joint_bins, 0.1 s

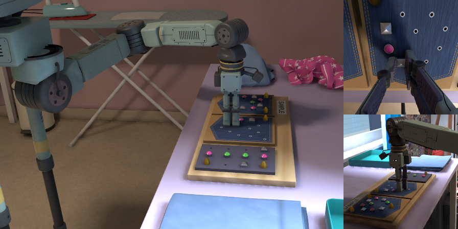R joints -68 99 82 100 80 97 -32, 711 146 46, 0 0 -100, -3 -100 0, 15. Torso joints 525. Camera 761 -970 556, -18 90 -40, 98 17 -6

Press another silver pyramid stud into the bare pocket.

128 128 128 128 128 128 128 54 128
